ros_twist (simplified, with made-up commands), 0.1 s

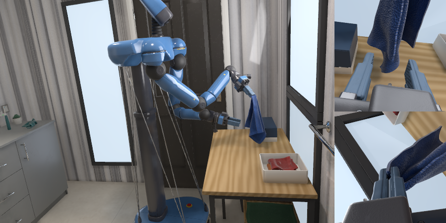R 572 72 351, 60 -51 -62, -46 40 -79, 4. L 484 88 166, 97 -4 -24, -4 -100 0, 49. Base. Camera 639 -1604 712, -34 91 -25, 94 32 -11

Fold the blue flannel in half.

right_twist: {linear: {x: 0.000, y: 0.000, z: 0.000}, angular: {x: 0.00, y: 0.00, z: 0.00}}
right_gripper: {position: 0.004}
left_twist: {linear: {x: 0.079, y: -0.015, z: -0.013}, angular: {x: 0.00, y: 0.10, z: 0.18}}
left_gripper: {position: 0.046}
cmd_vel: {linear: {x: 0.000, y: 0.000}, angular: {z: 0.00}}
